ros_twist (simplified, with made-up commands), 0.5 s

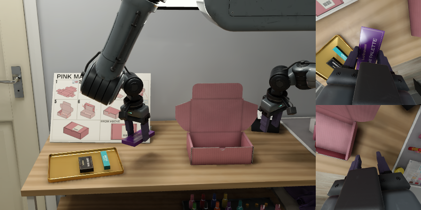R 408 -183 135, 31 -1 -95, 45 -88 16, 47. L 413 304 106, 14 -10 -98, -58 -81 0, 57. Base. Camera -871 299 655, 95 -5 -32, -5 -100 0

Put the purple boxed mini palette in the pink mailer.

right_twist: {linear: {x: 0.000, y: 0.000, z: 0.000}, angular: {x: 0.00, y: 0.00, z: 0.00}}
right_gripper: {position: 0.047}
left_twist: {linear: {x: 0.038, y: -0.275, z: 0.030}, angular: {x: 0.01, y: 0.00, z: -0.90}}
left_gripper: {position: 0.055}
cmd_vel: {linear: {x: 0.000, y: 0.000}, angular: {z: 0.000}}
